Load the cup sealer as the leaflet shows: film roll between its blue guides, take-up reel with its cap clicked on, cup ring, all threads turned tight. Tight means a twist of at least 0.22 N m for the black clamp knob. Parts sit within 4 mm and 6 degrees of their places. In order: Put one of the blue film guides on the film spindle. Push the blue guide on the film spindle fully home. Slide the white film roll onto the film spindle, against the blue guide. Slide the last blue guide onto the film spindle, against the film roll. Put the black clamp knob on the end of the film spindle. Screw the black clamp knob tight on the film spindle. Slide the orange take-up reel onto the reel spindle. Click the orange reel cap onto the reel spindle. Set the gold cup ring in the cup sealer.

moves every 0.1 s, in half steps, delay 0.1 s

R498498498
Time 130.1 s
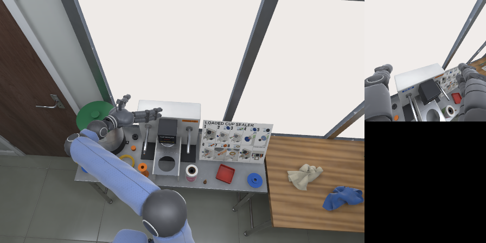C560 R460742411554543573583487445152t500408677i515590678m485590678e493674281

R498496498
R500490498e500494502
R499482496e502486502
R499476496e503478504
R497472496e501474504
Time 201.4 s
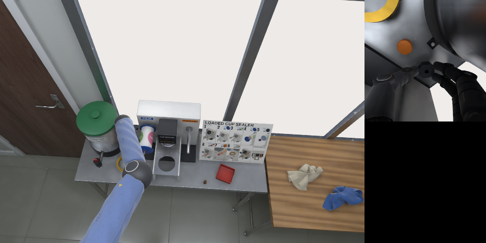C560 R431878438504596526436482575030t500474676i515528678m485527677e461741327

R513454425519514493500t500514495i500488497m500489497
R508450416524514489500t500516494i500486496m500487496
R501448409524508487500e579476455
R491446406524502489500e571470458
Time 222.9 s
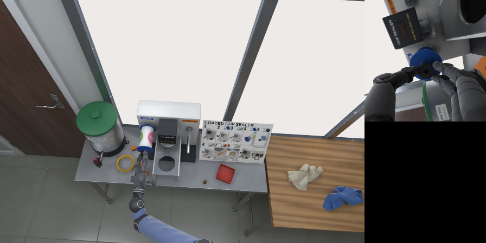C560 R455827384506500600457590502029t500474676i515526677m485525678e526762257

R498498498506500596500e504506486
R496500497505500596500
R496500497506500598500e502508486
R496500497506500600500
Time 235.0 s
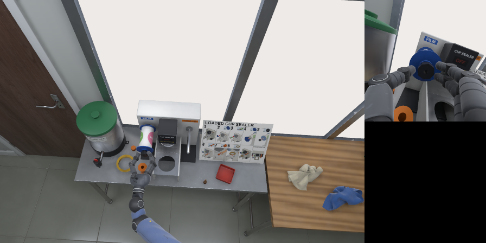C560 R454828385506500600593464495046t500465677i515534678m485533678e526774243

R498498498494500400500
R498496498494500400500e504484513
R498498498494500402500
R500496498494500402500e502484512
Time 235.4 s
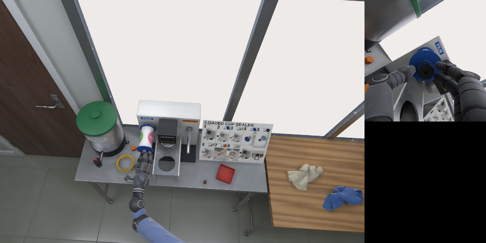C560 R454828385506500600545411498046t500465677i515533678m485533678e526772245

R500498498494500400500
R500496498494500400500e502486512
R498498498494500400500
R498496498494500400500e502484514
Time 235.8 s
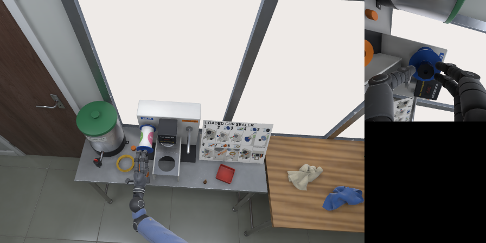C560 R455828385506500600474403502046t500465677i515533678m485533678e526769248

R498494498494500400500
R498494498494500402500
R498496498494500402500e502486514
R498496498494500400500
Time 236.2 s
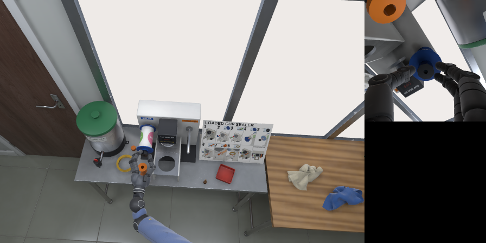C560 R455828385506501600416446505046t500465677i515533678m485533678e527767250

R498494500494500400500
R498494498494500400500e500486514
R496494497494500402500
R496496499494500400500
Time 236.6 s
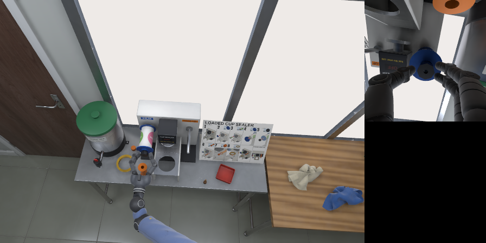C560 R455828385506501600402517506046t500465677i515533678m485533678e527764254

R496498497494500400500e498490514
R496494497496500400500
R496494499496500404500e498488516
R496498497495500435500
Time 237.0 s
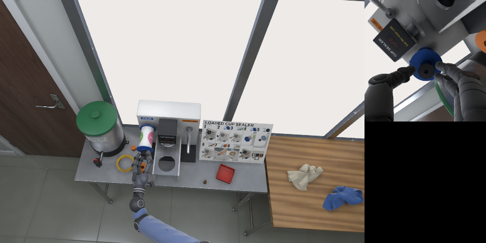C560 R455827385506500600438579503046t500465677i515533678m485533678e526762257

R498496498498500473500
hold
R496496497
hold
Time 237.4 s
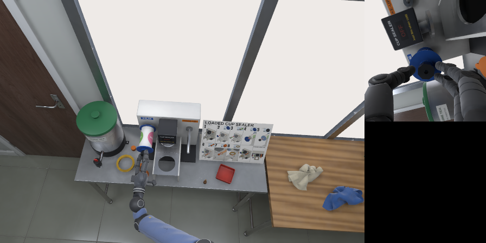C560 R455827385506501600464593501046t500465677i515533678m485533678e526761258

hold
Rt500505500i500495500m500495500
hold
Rt500505500m500494500
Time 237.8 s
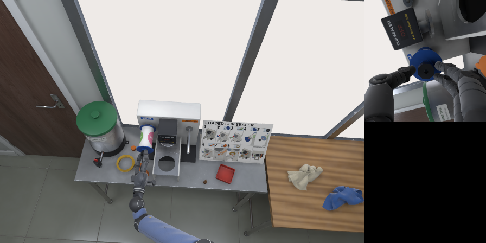C560 R455827385506501600464593501042t500467677i515531678m485531678e526761258

Rt500505500i500495500m500494500
Rt500505500m500495500
Rt500505500i500500501m500498500
Rt500506498i500496499m500495498
Rt500513495i500490496m500489496
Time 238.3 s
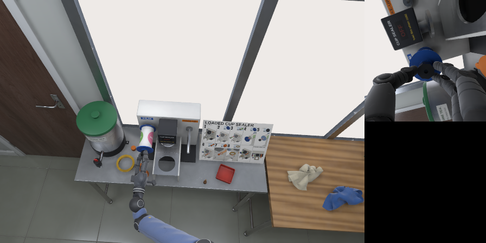C560 R455827385506501600463593501033t500472677i515528679m485527679e526761258

Rt500520492i500483494m500483494
hold
Rt500520493m500484495
R496498497501500504500t500519493
R496498497503500521500
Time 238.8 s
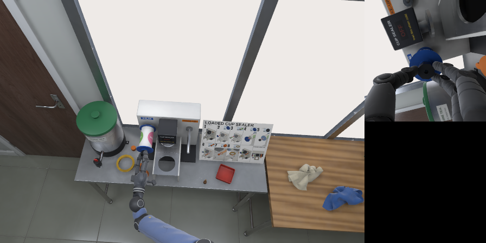C560 R455827385506501600463593501029t500474676i515526677m485525678e526761258

R496498497504500555500
R498498498504500583500e503504490
R499498496505500594500
R496498497507500594500
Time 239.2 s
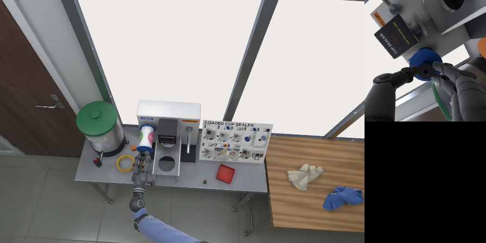C560 R455827385506500600433574504029t500474676i515526677m485525678e526762256

R496498497506500596500e502508488
R496498497506500596500
R496498497506500596500
R496498497506500598500e502508486
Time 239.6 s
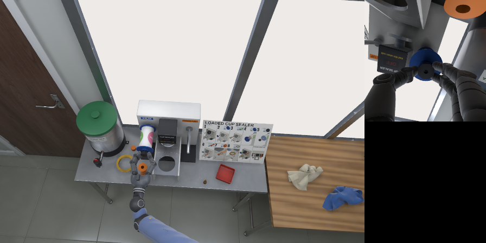C560 R455828385506500600401512506029t500474676i515526677m485525678e526765254

R496498497506500600500
R494498497506500602500e502508488
R494498497506500600500
R494498497506500600500e502508486
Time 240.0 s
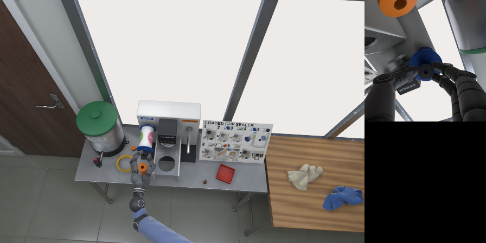C560 R455828385506501600418442505029t500473676i515526677m485525678e527767251

R494496497506500600500
R494496497508500600500e500510488
R494496497508500600500
R494496497506500602500e502508486
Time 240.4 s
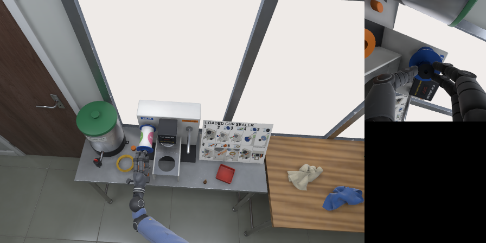C560 R455828385506501600479402502029t500474676i515526677m485525678e526770248

R494496497506498600500
R494494497508500600500e500510486
R494494497506500600500
R494494497506500602500e500508488
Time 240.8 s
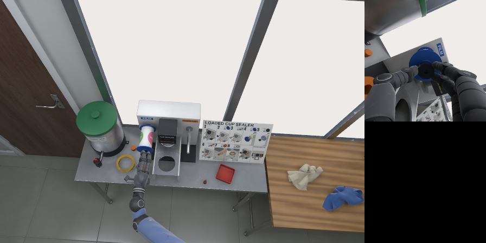C560 R455828385506500600550414497029t500474676i515526677m485525678e526772245

R494494497508500602500
R494494497507500594500e500508488
R497494495503500561500
R497496495503500525500
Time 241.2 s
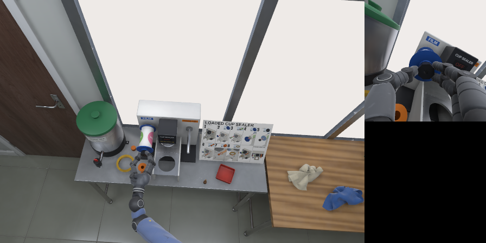C560 R454828385506501600595468495029t500474676i515526677m485525678e526774242

hold
hold
R496496497500500502500t500515494i500489497m500488496
Rt500505498i500496499m500496499
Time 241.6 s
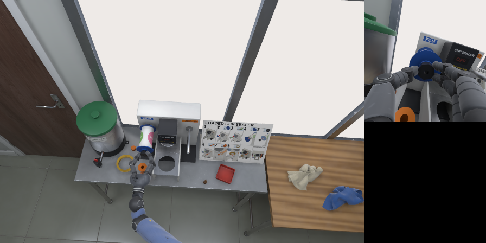C560 R454828385506500600597477494029t500474676i515526677m485525678e526775242

Rt500499500i500501500m500501500
R497498495t500498500i500502500m500502500
R498498486t500497500i500503500m500503500
R496498473t500496500i500504500m500503500
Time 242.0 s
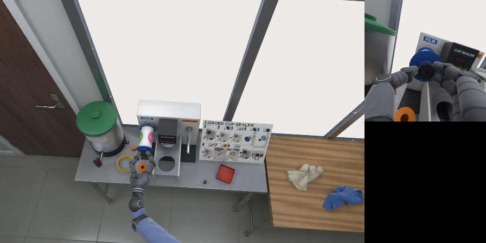C560 R454828385506500600597478494033t500472676i515528678m485528678e526775242

R492504456497502504500t500492500i500508500m500507500
R486514445493506507500e503506482
R477532446488512512500i500504500e491520493
R470546455484518516500
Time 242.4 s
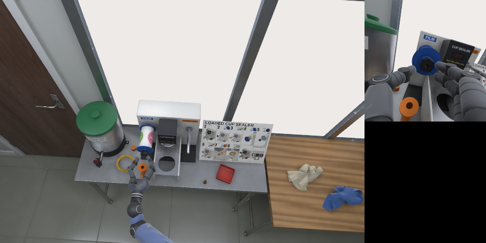C560 R453830377508504600598481493047t500465676i515535678m485534678e527775239

R465556465479524517500i500499500
R464558471479526517500
R466558473479530517500
R467556475481532518500e426596493
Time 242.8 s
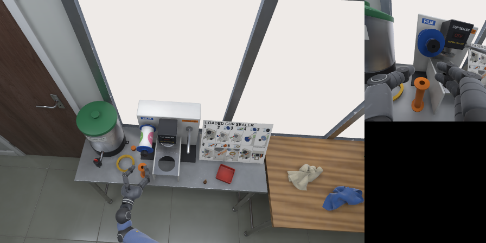C560 R447842369521519596598491480050t500463676i515536678m485535678e519786239

R465556477482534516500e407616475
R467556477484534514500e390624466
R472552482486532512500e383616469
R480548487489530508500e383604467
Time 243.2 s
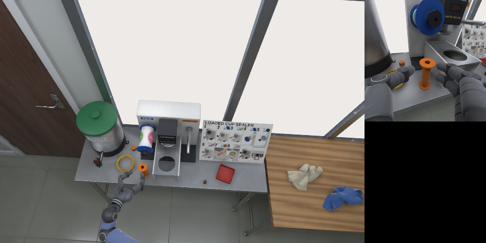C560 R441855364538535586591499460050t500463676i515535678m485535678e501809236

R490536497493522505500e411572475
R498522502496512501500e448538484
R502508502498506500500e479516493
hold
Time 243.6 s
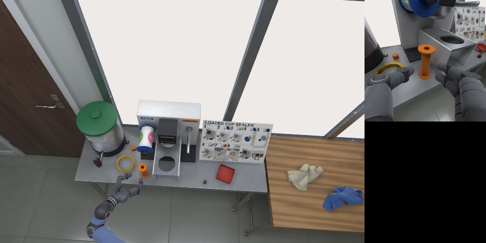C560 R439863362549542577584500446050t500463676i515535678m485535678e483824230

hold
R498496500
hold
hold
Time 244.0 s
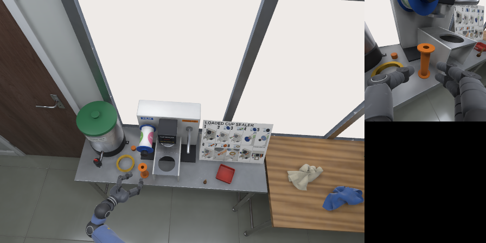C560 R439864363550542576584500445050t500463676i515535678m485535678e481825230

R503500507e503500494
R508506515e499502490
R514514526e494506485
R520518533e489512480
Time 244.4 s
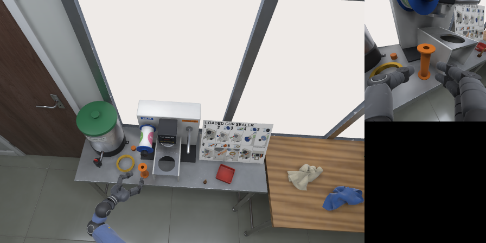C560 R440865364550542576584500445050t500463676i515535678m485535678e480826229

R521520535e489512480
R521518535e497504492
R520514531e508494503
R517512525
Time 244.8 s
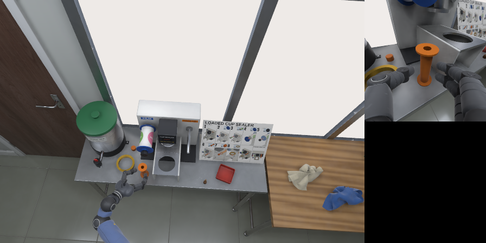C560 R445869372550542576583500445050t500463676i515535678m485535678e477828227

R512506518
R507504509
hold
hold
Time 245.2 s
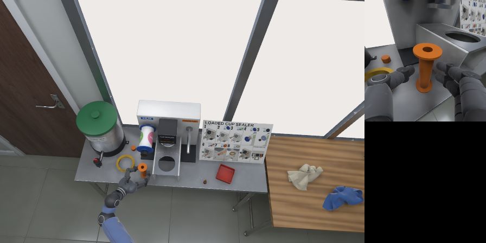C560 R448872377550542576584500445050t500463676i515535678m485535678e478828228

hold
Rt500505500i500495500m500495500
R498496500
Rm500495500
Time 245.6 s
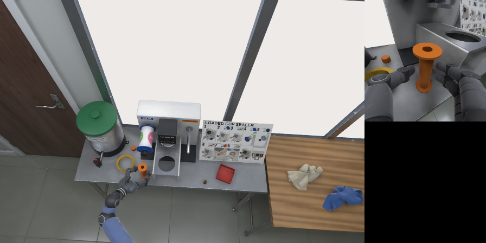C560 R448872377550542576584500445045t500465676i515533678m485533678e478828228

Rt500504500i500496500m500495500
Rt500504500i500496500m500495500
Rt500504500i500496500m500495500
Rt500504500i500496500m500495500
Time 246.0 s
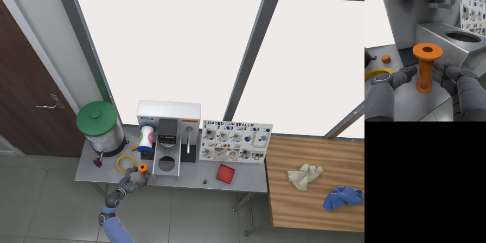C560 R448872377550542576584500445035t500471676i515528678m485527678e478828228

Rt500504500i500496500m500495500
Rt500504500i500496500m500495500
Rt500504500i500496500m500499500
Rt500499500i500496500
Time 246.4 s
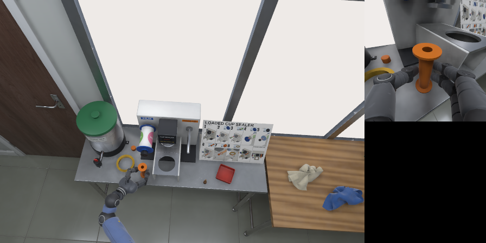C560 R448872377550542576584500445027t500474677i515524678m485523679e478828228

Rt500503499i500498500m500496499
Rt500509497i500494498m500491497
Rt500516494i500490496m500487496
R496492497t500516494i500489496
R496486497t500516494m500488496
R497478495498498498500
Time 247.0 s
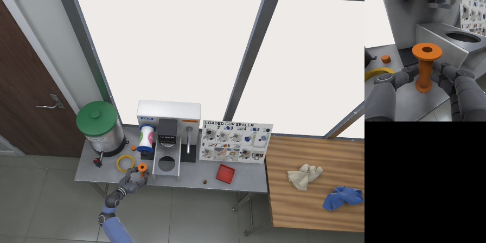C560 R448871377550542576584500445024t500475676i515522677m485522678e478828228

R495470489495494493500
R492470483490486486500t500515495e535480497
R488476474486480482500e545474494
R488480470485478478500e546472490
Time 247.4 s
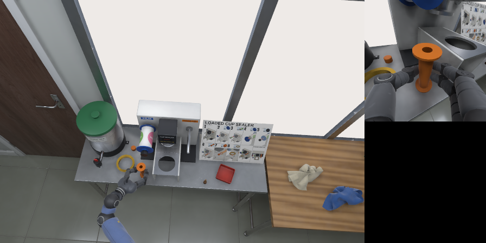C560 R447867375548543577586493450024t500475676i515522677m485522678e482826228

R486484470483476475500e546472488
R490482470482476473500e548468489
R492482471482476473500e550464489
R496480473483476475500e552460487
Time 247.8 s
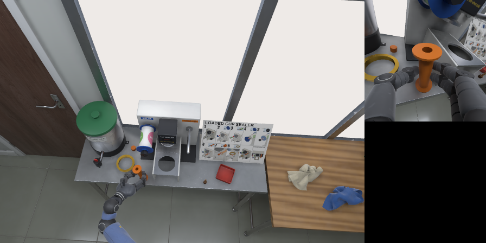C560 R445864369542545579590472468024t500475676i515522677m485522678e491820226

R498482471485474476500e557458486
R500480472486474474500e556456488
R502480474486474474500
R505478477486474474500
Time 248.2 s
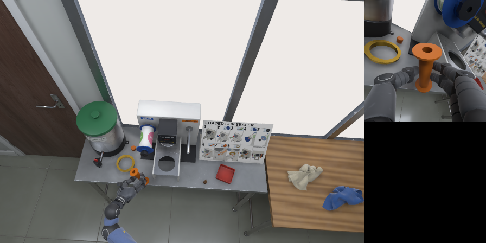C560 R445860363536547581587452489024t500475676i515522677m485522678e501812224

R508480475486474474500
R512480475486474474500
R513478478488474474500
R515478478487474476500
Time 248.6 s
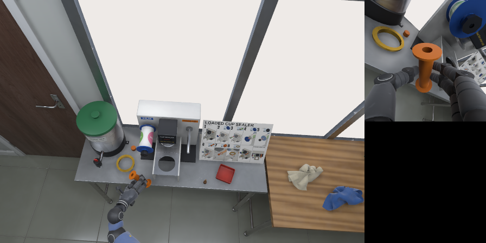C560 R447857358530549582576436510024t500475676i515522677m485522678e512802221

R519478479487472476500e566416487
R521478481488472474500e568410488
R523476481488472474500
R525476483489472476500
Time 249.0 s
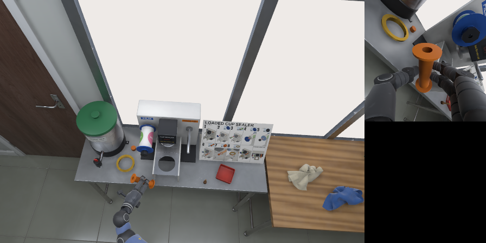C560 R451853354523551583559425530024t500475676i515522677m485522678e524787219

R529478484489470476500
R530476486491470477500
R532476488491470477500
R534476491491468477500
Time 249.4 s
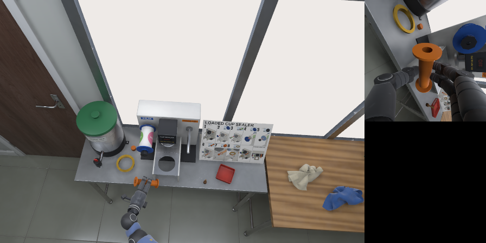C560 R457849352515554583536419546024t500475676i515522677m485522678e535770215

R538476491491468479500
R540478492491468479500
R541476496493466479500
R543476498495466481500
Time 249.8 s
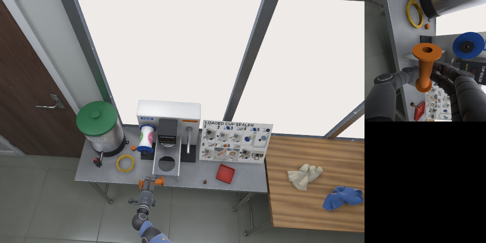C560 R465845350506557582510418556024t500475676i515522677m485522678e542752212

R543476498495466481500
R544478500495466481500
R546480503494464483500
R546480505496464485500
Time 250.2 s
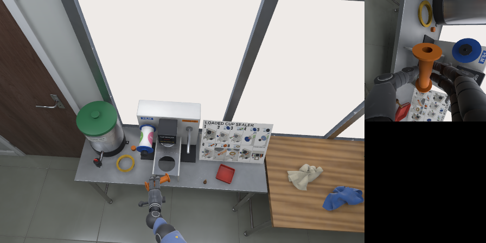C560 R474841350494560580483421558024t500475676i515522677m485522678e547736208

R548478507498464486500
R547480509498464486500
R549480511498462488500
R547482513499462490500
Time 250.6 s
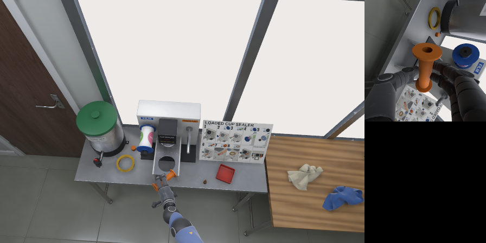C560 R484837351480563575459425552024t500475676i515522677m485522678e549725205

R547484513499462492500
R544484514499462492500
R544484518501462494500
R544488520501462496500
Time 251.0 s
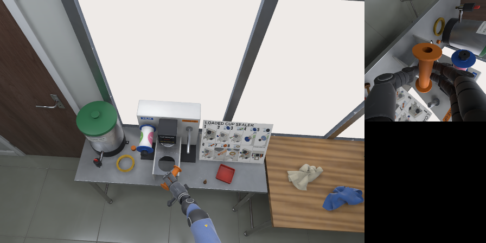C560 R494835354464565567441428538024t500475676i515522677m485522678e549721205

R543488522503460496500
R543488522502462498500
R539490522502462498500
R533490521502468500500
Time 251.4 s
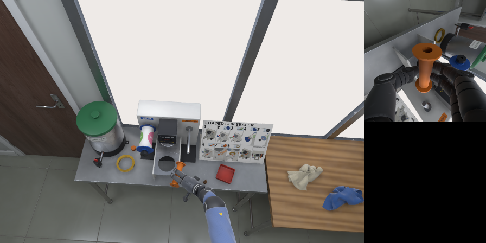C560 R504833359448565556432429518024t500475676i515522677m485522678e548727210

R522492515502476500500
R511494508502486500500
hold
hold
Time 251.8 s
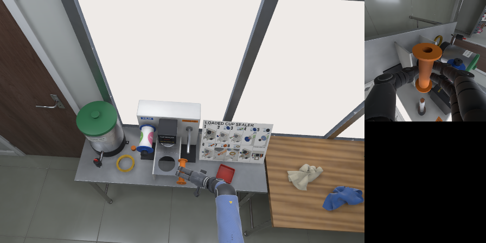C560 R509832362438563546430429504024t500475676i515522677m485522678e546733218

hold
hold
R505490505e498500514
R515482510
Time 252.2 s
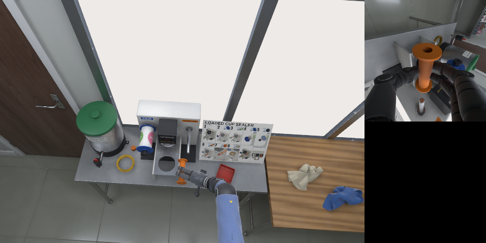C560 R509832362438563546430429503024t500475676i515522677m485522678e546733218

R526472518502500498500
R527472520
R523476522502502498500
R513484522
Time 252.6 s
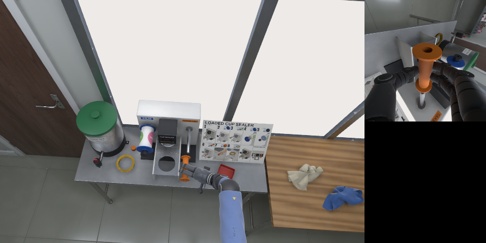C560 R514828366438563546429429503024t500475676i515522677m485522678e546732221

R505492523
R501494524
R498496528
R499496534500500500500
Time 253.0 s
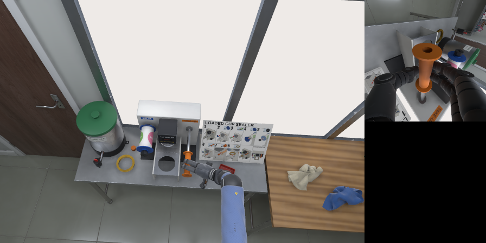C560 R517826372439563547429429503024t500475676i515522677m485522678e545734225

R499496548
R502496559
R500496571
R499494577
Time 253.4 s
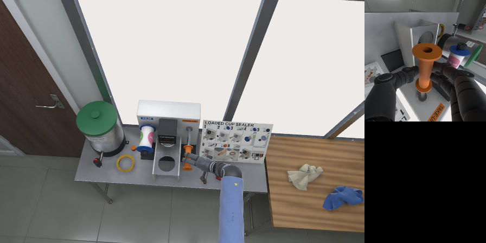C560 R517827382438563547430429503024t500475676i515522677m485522678e542739236

R501494579
R501496575
R501494567
R498494554
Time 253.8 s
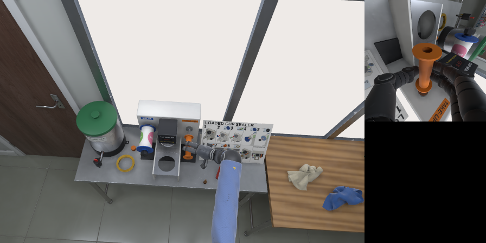C560 R518827399438563547430429503024t500475676i515522677m485522678e534743254

R499496536
R497496520
R499494506
hold
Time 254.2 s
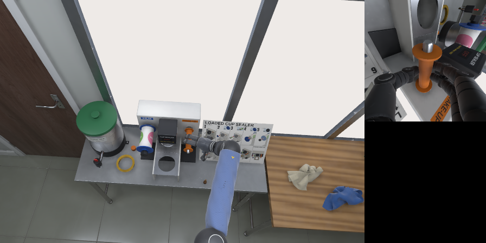C560 R519827408438563547430429503024t500475676i515522677m485522678e529743265

hold
hold
hold
hold
Rt500508497i500495498m500494498
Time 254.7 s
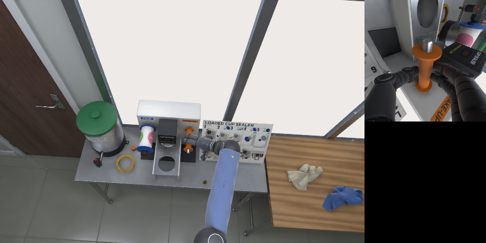C560 R519826408439563547429429503024t500475676i515522677m485522678e529743266

R494496497502500500500t500501500i500499500m500499500
Rt500498500i500501500m500502500
R499496496t500497500i500503500m500503500
R505488493t500497500i500504500m500504500
R512476486t500493500i500508500m500509500
